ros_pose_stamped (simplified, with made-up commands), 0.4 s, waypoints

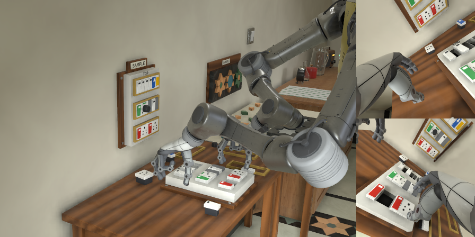R 432 60 87, 6 -2 -100, 96 -27 6, 68, tips 12 9 134, 26 93 136, 7 93 136, -11 45 69. L 583 263 100, 0 0 -100, -98 21 0, 68, tips 12 -9 134, 25 -93 135, 7 -93 136, -11 -44 71. Camera 269 1413 647, 25 -92 -29, -96 -26 2
right_pose: {position: {x: 0.4315, y: 0.0596, z: 0.0870}, orientation: {x: 0.795, y: 0.605, z: 0.020, w: 0.026}}
right_gripper: {position: 0.0679}
right_thumb: {thumb_x: 0.0117, thumb_y: 0.0086, thumb_z: 0.1341}
right_index: {index_x: 0.0260, index_y: 0.0927, index_z: 0.1359}
right_middle: {middle_x: 0.0067, middle_y: 0.0925, middle_z: 0.1355}
right_ring: {ring_x: -0.0107, ring_y: 0.0448, ring_z: 0.0688}
left_pose: {position: {x: 0.5827, y: 0.2631, z: 0.1002}, orientation: {x: -0.627, y: 0.779, z: -0.001, w: 0.000}}
left_gripper: {position: 0.0680}
left_thumb: {thumb_x: 0.0117, thumb_y: -0.0090, thumb_z: 0.1344}
left_index: {index_x: 0.0253, index_y: -0.0933, index_z: 0.1354}
left_middle: {middle_x: 0.0068, middle_y: -0.0932, middle_z: 0.1356}
left_ring: {ring_x: -0.0106, ring_y: -0.0438, ring_z: 0.0708}

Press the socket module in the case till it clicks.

right_pose: {position: {x: 0.4572, y: 0.0540, z: 0.0744}, orientation: {x: 0.789, y: 0.608, z: 0.053, w: 0.066}}
right_gripper: {position: 0.0690}
right_thumb: {thumb_x: 0.0115, thumb_y: 0.0077, thumb_z: 0.1341}
right_index: {index_x: 0.0259, index_y: 0.0934, index_z: 0.1359}
right_middle: {middle_x: 0.0066, middle_y: 0.0935, middle_z: 0.1356}
right_ring: {ring_x: -0.0107, ring_y: 0.0433, ring_z: 0.0710}
left_pose: {position: {x: 0.5828, y: 0.2631, z: 0.1000}, orientation: {x: -0.627, y: 0.779, z: -0.001, w: 0.000}}
left_gripper: {position: 0.0682}
left_thumb: {thumb_x: 0.0118, thumb_y: -0.0091, thumb_z: 0.1344}
left_index: {index_x: 0.0252, index_y: -0.0934, index_z: 0.1354}
left_middle: {middle_x: 0.0068, middle_y: -0.0934, middle_z: 0.1356}
left_ring: {ring_x: -0.0106, ring_y: -0.0440, ring_z: 0.0706}
